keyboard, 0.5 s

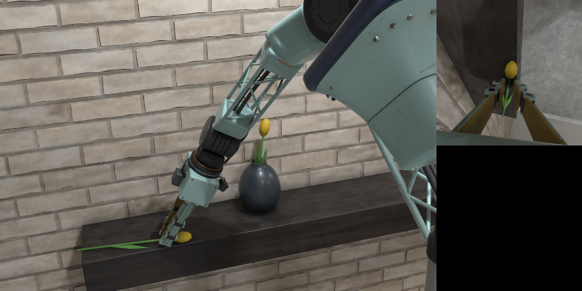R -178 685 1144, -48 87 13, 8 19 -98, 23. Camera 1839, -2 35 94, 100 5 0

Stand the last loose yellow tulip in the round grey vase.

> x15
